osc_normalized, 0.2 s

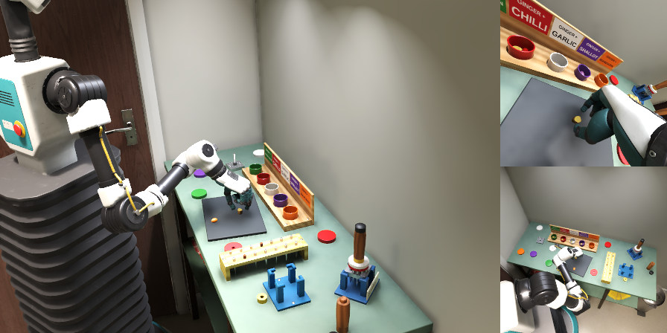R 341 -411 39, 0 0 -100, 50 -86 0, 17, tips 15 25 124, 15 69 126, 6 44 74, -10 41 65, -21 39 59. Base. Camera -712 -1261 873, 71 54 -46, 58 -81 -6

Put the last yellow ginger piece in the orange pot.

[0.000, 0.002, -0.053, 0.000, 0.000, 0.000, 0.76, 0.000, 0.011, 0.000, 0.001, -0.013, 0.000, 0.000, 0.000, 0.000, 0.000, 0.000, 0.000, 0.000, 0.000, 0.000, 0.000, 0.000, 0.000]
